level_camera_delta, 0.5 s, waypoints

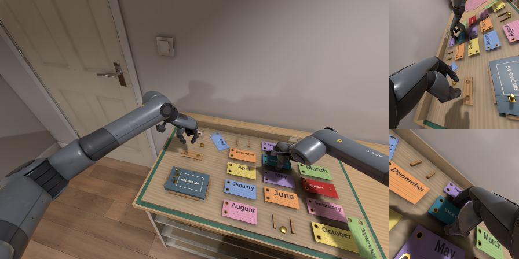R 364 595 432, 0 100 0, 26 0 97, 55, tips 17 11 124, 27 83 125, 6 82 124, -13 40 65. L -27 501 470, 0 100 0, -97 0 -25, 7, tips 17 -29 123, 25 -63 125, 6 -44 75, -13 -40 67. Base. Camera 623, 0 68 73, 100 0 0

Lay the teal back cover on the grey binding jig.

R495480498500500500484t500511499i499493500m500493499r500500494 L500500500500500500501t500501500i500500500m500499499r500500500 B500500500
